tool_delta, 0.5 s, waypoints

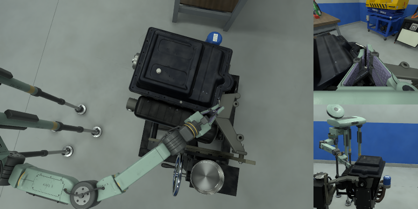R 250 862 128, 76 32 56, 59 0 -81, 4. Camera 1885, 0 99 17, 100 0 0

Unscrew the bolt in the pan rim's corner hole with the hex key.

R500499499473500510496
